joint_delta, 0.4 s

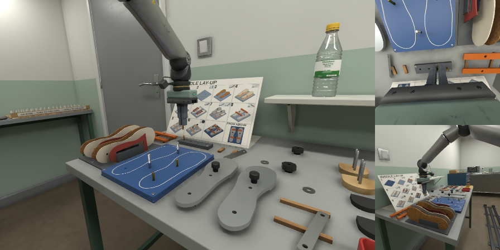R joints 5 53 9 73 -9 54 6, 680 6 88, 1 0 -100, 0 100 0, 4. Torso joints 515. Base. Camera 171 -399 222, 78 59 -22, 60 -80 -3

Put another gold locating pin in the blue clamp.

R505360500780504364522496
